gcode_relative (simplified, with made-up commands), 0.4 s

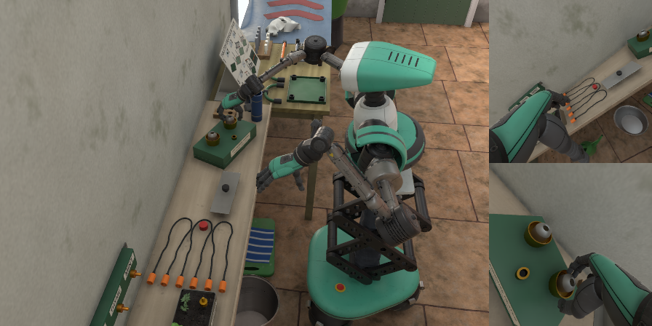R 611 -193 106, 1 -23 -97, 100 3 0, 50, tips 15 14 124, 23 79 125, 7 79 125, -10 40 65, -22 40 58. L 350 429 336, 0 0 -100, -100 1 0, 96, tips 15 12 123, 21 -106 124, 4 -106 125, -13 -107 122, -28 -104 102. Base. Camera 289 1436 1316, 12 -74 -66, -99 -15 -2

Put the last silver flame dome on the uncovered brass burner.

T1 G91 G1 X-0.4 Y0.6 Z4.4 A0.0 B0.0 C0.0 S65.3
T1 M100 (thumb) 0.1 -6.7 0.0
T1 M100 (index) 0.8 8.1 -0.8
T1 M100 (middle) 0.0 8.6 0.1
T1 M100 (little) 0.4 0.3 1.6
